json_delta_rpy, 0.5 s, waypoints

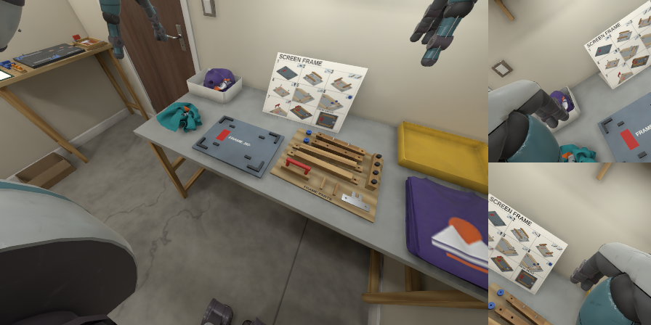R 726 -108 478, 0 0 -100, 100 0 0, 119, tips 21 -14 152, 30 130 154, 6 130 155. L 541 516 445, 0 0 -100, -100 0 0, 119, tips 21 13 152, 30 -130 154, 6 -130 154. Base. Camera 198 34 601, 55 29 -78, 46 -89 0

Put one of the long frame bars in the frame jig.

{"right": {"position": {"x": -0.4, "y": 0.9, "z": 0.6}, "rotation": {"roll": -0.1, "pitch": -0.1, "yaw": 0.0}}, "left": {"position": {"x": -0.6, "y": 1.1, "z": 0.1}}, "base": {"forward": -4.6, "left": 76.9, "turn_left": 7.5}}
